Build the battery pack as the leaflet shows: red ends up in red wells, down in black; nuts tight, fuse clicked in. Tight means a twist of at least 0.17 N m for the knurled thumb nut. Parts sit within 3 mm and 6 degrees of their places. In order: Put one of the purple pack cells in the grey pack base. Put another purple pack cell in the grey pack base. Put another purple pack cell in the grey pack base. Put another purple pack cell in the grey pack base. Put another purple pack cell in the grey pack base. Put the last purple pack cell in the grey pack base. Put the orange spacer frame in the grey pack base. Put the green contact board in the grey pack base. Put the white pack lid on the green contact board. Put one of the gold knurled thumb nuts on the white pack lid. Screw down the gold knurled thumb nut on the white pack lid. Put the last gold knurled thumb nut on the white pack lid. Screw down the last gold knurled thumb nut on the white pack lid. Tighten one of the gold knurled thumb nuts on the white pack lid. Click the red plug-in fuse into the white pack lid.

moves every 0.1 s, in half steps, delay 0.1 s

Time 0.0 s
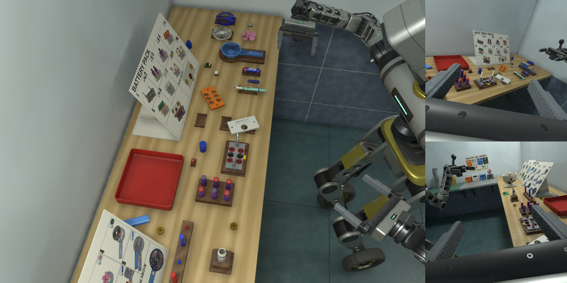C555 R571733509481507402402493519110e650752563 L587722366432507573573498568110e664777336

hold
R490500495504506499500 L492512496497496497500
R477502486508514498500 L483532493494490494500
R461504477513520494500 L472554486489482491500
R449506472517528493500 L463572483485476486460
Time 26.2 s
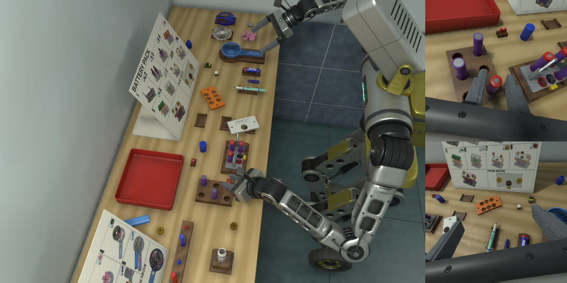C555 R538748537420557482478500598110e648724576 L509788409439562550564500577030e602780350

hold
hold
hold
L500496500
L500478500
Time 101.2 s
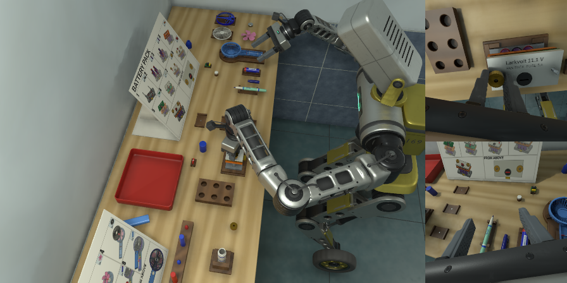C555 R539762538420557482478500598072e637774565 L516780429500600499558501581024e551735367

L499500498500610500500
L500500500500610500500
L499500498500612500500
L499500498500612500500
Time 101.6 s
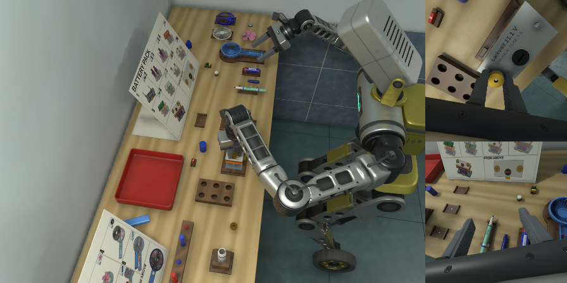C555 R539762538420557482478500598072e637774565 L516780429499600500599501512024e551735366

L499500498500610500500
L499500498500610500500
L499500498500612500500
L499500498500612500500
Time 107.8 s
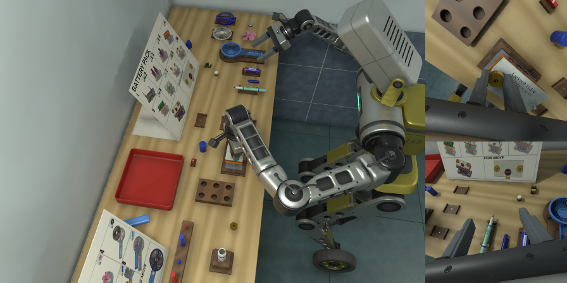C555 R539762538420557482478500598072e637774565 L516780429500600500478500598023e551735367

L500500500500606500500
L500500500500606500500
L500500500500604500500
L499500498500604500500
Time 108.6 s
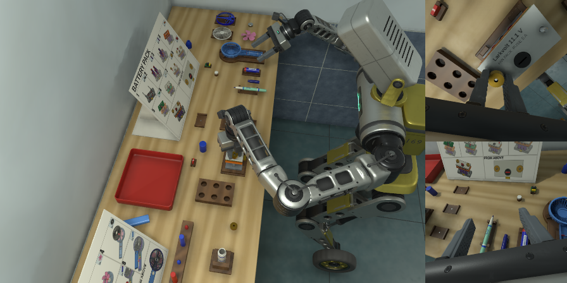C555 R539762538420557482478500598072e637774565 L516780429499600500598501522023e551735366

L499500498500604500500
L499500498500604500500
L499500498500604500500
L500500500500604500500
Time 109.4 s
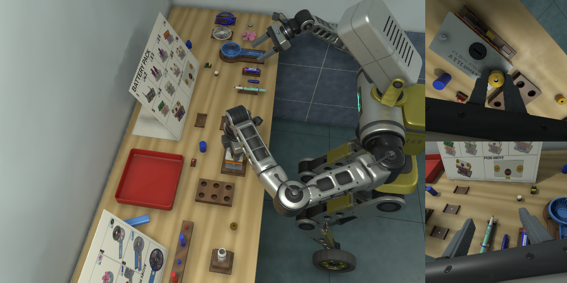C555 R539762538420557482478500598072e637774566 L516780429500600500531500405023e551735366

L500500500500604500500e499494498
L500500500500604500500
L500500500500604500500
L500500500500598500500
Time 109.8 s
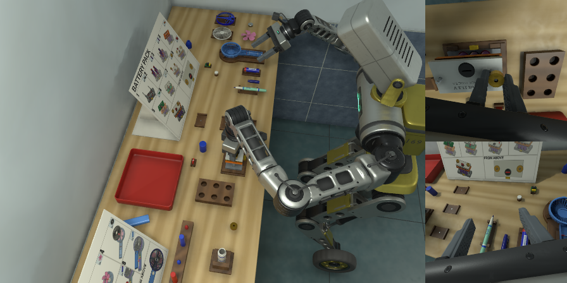C555 R539762538420557482478500598072e637774566 L516780429500600500447500415023e551735366

L500500500500562500500
hold
hold
hold
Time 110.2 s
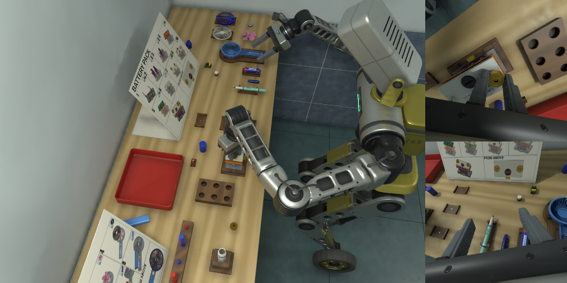C555 R539762538420557482478500598072e637774566 L516780429500600500420500440023e551735366

L500500500500500500514
L500500500500500500510
hold
hold
L500498500500476500500
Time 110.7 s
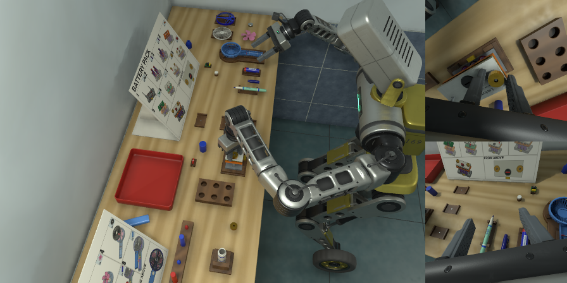C555 R539762538420557482478500598072e637774566 L516780429500600500420500440033e551735366

L500498500500434500500
L500496500500402500500
L500496500500392500500
L500496500500392500500
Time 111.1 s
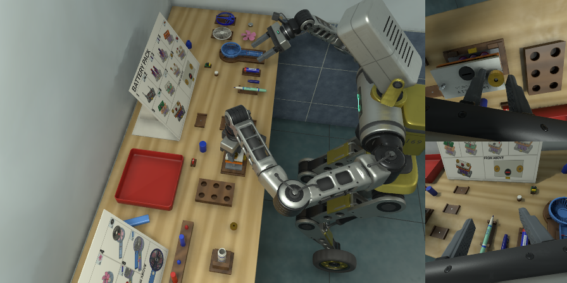C555 R539762538420557482478500598072e637774566 L516780429500600500452500412033e551735366

L500496500500392500500
L500496500500392500500e502490499
L500496500500392500500
L500494500500392500500
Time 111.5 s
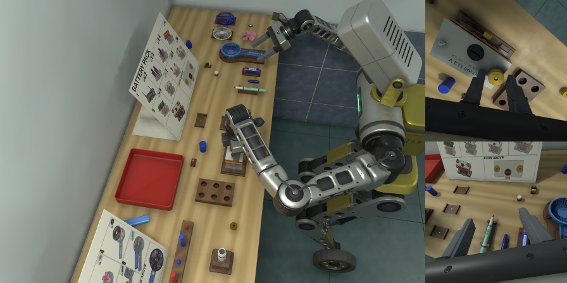C555 R539762537420557482478500598072e637774566 L516779429500600500521500402033e551734366

L500494500500392500500
L500496500500392500500
L500496500500392500500
L500486500504412499500
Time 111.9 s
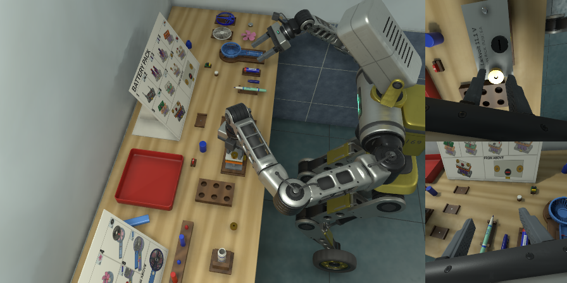C555 R539762538420557482478500598072e637774566 L516778429499600500590500457033e551733366

L499470503508450499500
L499468492513472500500
L501486477519474500500
L500504460521472501500
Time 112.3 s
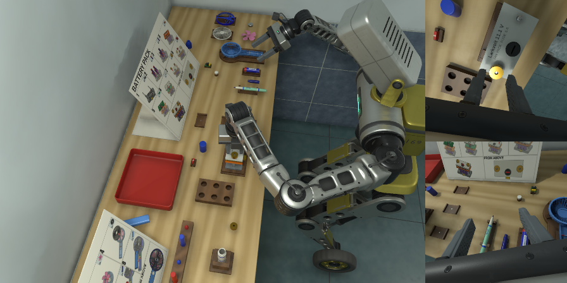C555 R539762538420557482478500598072e637774566 L516773429499600505600501501033e552732364

L499514452521470501500
L499516450522470503500
L499520450523470505500
L500520448521470508500
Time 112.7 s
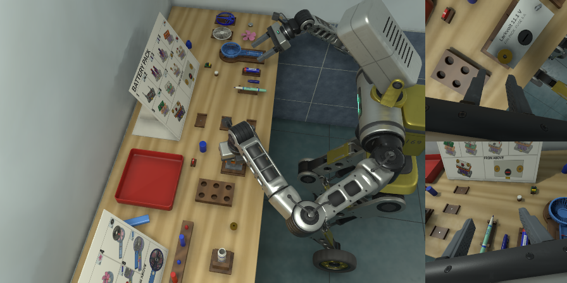C555 R539762538420557482478500598072e637774566 L516775419494598521597500524033e560736350

L499522446521470508500
L497522444520470508509
L494522443520468508500
L496522442518468511500
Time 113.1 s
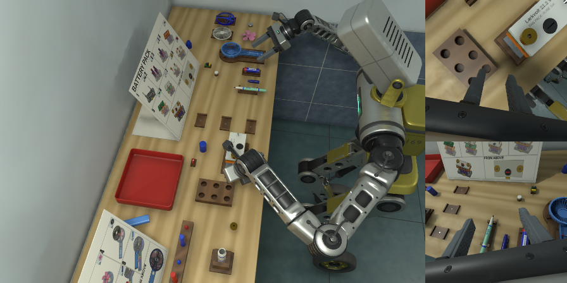C555 R539762537420557482478500598072e637774566 L516780407482592534589501545042e573740336

L496524442519470513500
L496524442517470513500
L496522441517470513500
L495522439516470516500
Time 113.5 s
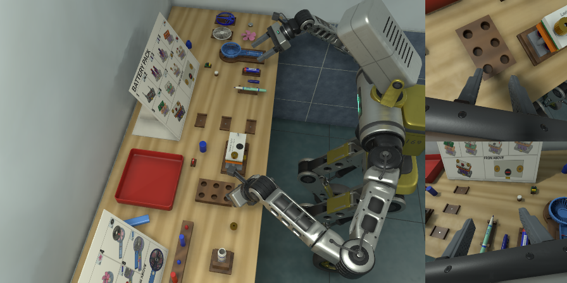C555 R539762537420557482478500598072e637774566 L515785395465585540576500565042e588740326

L495524439514468518500
L496522441514470517500
L495520447511474515500
L496518455509478514500
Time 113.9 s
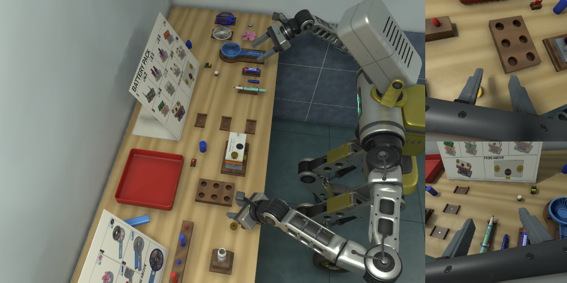C555 R539762537420557482478500598072e637774566 L514789383448576539561501579042e602737320

L498512467506484511500
L498506480504490505500
hold
L499502498
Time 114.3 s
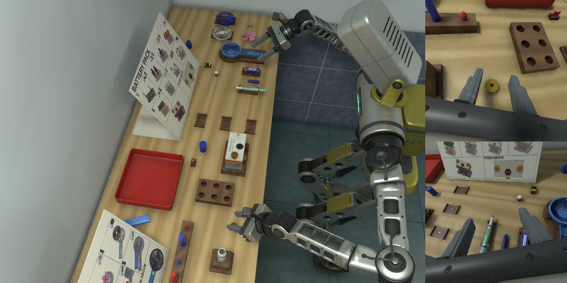C555 R539762537420557482478500598072e637774566 L513792375436568535549501587042e608734319

hold
hold
hold
L500518500
L502538499
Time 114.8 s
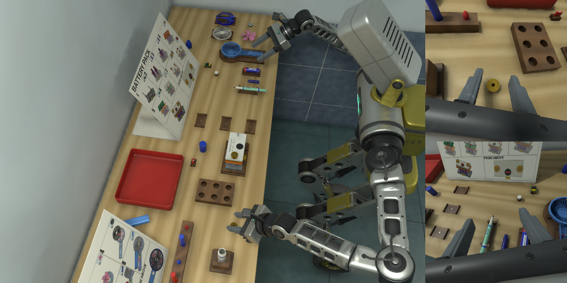C555 R539762537420557482478500598072e637774566 L513793374436568535548500588042e608734319

L503540501
L502530499501500502500
L500516500
L500506500
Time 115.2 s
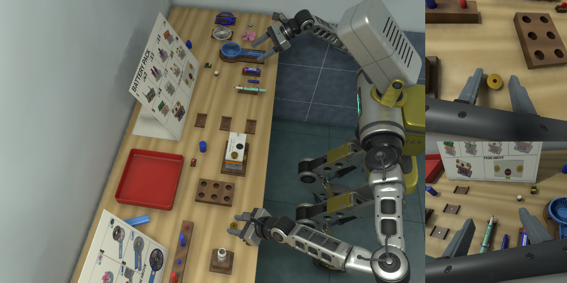C555 R539762538420557482478500598072e637774566 L513800374435568535548500588042e606736320

hold
hold
L500500500500500500472
hold
hold
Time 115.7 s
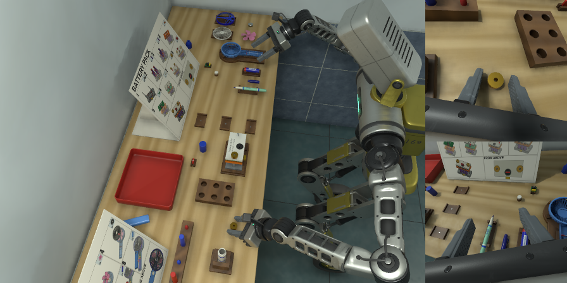C555 R539762538420557482478500598072e637774566 L513801374435568535548500588038e606736320

hold
L501486504
L501462508500502500500
L503446530500504500500
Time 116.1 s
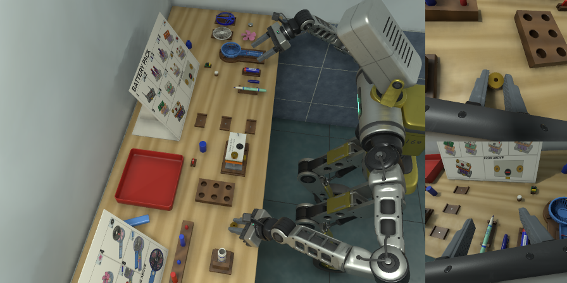C555 R538762537420557482478500598072e637774566 L514800374435568535548500588024e606736320

L508444565500506500500
L512450589500506500500
L515454598500508500500
L515456598500508500500
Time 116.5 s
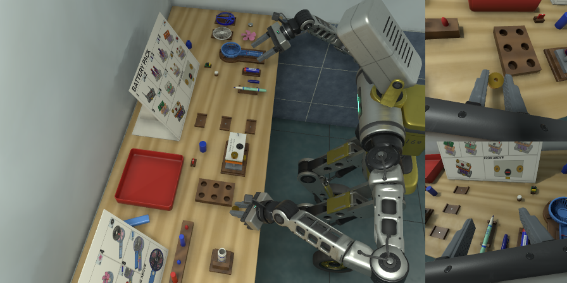C555 R539762537420557482478500598072e637774566 L515789384437568537551500586024e604736320

L513456599500508500500e437516520
L514458601500506500500e429514527
L514458601500506500500e420512538
L515462600502508499500e419512547
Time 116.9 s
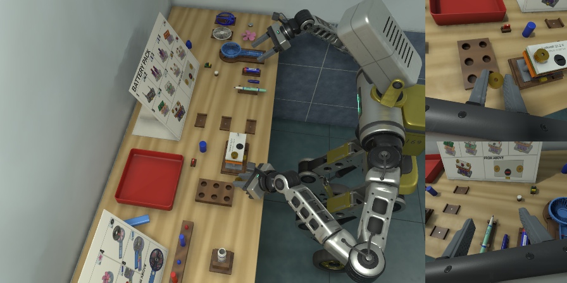C555 R539762538420557482478500598072e637774566 L518779408439568541556501583024e590740325

L515464600500508500500e417514556
L515472598500508500500e418514566
L513482592500508500500e427508566
L511496572501506502500
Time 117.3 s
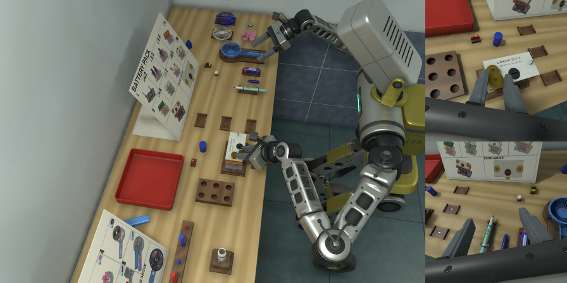C555 R539762538420557482478500598072e637774566 L521771430442568544560500580024e572743336

L508510546500506500500
L503516522502504499500
L501508508
hold
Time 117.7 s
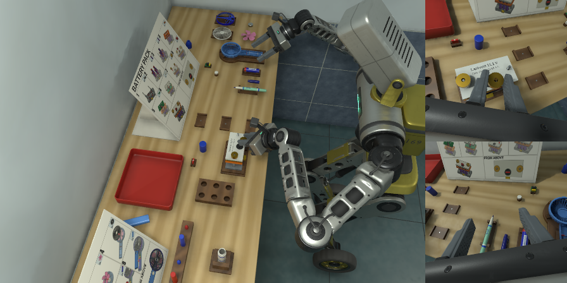C555 R539762537420557482478500598072e637774566 L523772441443568547564500577024e564745345

hold
hold
L495502516
L490506533
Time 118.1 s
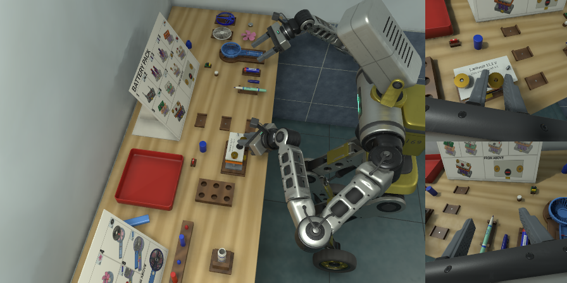C555 R539762537420557482478500598072e637774566 L523772442443568547564500577024e564745345

L486508542498500501500
L486506542
L488504535
L492504526
